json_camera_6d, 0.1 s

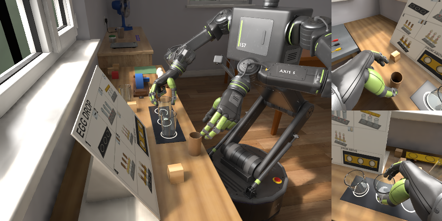R -7 -34 910, 6 99 -10, -99 5 -9, 50, tips 15 13 124, 24 79 125, 6 78 125, -10 43 56, -22 42 50. L 126 49 712, -55 70 46, 16 -46 88, 73, tips 15 -3 124, 24 -91 126, 6 -91 126, -10 -41 66, -21 -39 59. Base. Camera 482, -1 -89 -46
{"right": {"position": [-0.007, -0.034, 0.910], "rotation": [0.089, -0.100, -0.991, -0.995, 0.046, -0.094], "gripper": 0.050, "thumb": [0.015, 0.013, 0.124], "index": [0.024, 0.079, 0.125], "middle": [0.006, 0.078, 0.125], "ring": [-0.010, 0.043, 0.056], "little": [-0.022, 0.042, 0.050]}, "left": {"position": [0.126, 0.049, 0.712], "rotation": [-0.820, -0.554, -0.143, 0.155, -0.455, 0.877], "gripper": 0.073, "thumb": [0.015, -0.003, 0.124], "index": [0.024, -0.091, 0.126], "middle": [0.006, -0.091, 0.126], "ring": [-0.010, -0.041, 0.066], "little": [-0.021, -0.039, 0.059]}, "base": [0.000, 0.000, 0.000]}

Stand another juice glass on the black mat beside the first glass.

{"right": {"position": [-0.006, -0.030, 0.911], "rotation": [0.089, -0.100, -0.991, -0.994, 0.046, -0.094], "gripper": 0.036, "thumb": [0.016, 0.025, 0.123], "index": [0.024, 0.073, 0.125], "middle": [0.006, 0.072, 0.124], "ring": [-0.010, 0.043, 0.056], "little": [-0.022, 0.042, 0.051]}, "left": {"position": [0.126, 0.049, 0.712], "rotation": [-0.820, -0.554, -0.142, 0.155, -0.455, 0.877], "gripper": 0.073, "thumb": [0.015, -0.002, 0.124], "index": [0.024, -0.092, 0.126], "middle": [0.006, -0.092, 0.126], "ring": [-0.010, -0.041, 0.066], "little": [-0.021, -0.039, 0.060]}, "base": [0.000, 0.000, 0.000]}
